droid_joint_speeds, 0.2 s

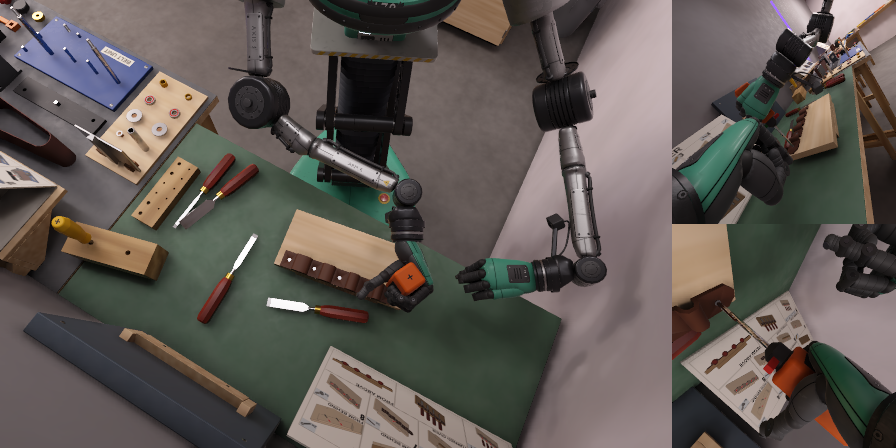R joints 54 6 -76 75 -24 -62 -11, 626 42 994, 82 -55 -15, 52 83 -21, 23, tips 16 -10 122, 14 29 90, 5 26 81, -8 23 79, -18 27 82. L joints 45 32 -29 50 110 -86 -94, 535 207 927, 4 -50 -87, -6 86 -50, 0, tips 21 -44 81, 18 -48 124, 6 -44 74, -10 -40 66, -22 -39 60. Torso joints 341. Base. Camera 718 -75 1732, -33 2 -94, -6 100 4

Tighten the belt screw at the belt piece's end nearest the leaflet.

[0.01, 0.02, 0.01, 0.04, 0.02, -0.02, -0.02, 0.93, 0.000, 0.000, 0.000, 0.000, 0.000, 0.000, 0.000, 0.000, 0.000, 0.000, 0.000, 0.000, 0.000, 0.000, 0.000, -0.01, 0.01, 0.00, 0.03, 0.00, 0.01, 0.01, 1.00, 0.000, 0.000, 0.000, 0.000, 0.000, 0.000, 0.000, 0.000, 0.000, 0.000, 0.000, 0.000, 0.000, 0.000, 0.000, 0.001, 0.000, 0.000, 0.00]
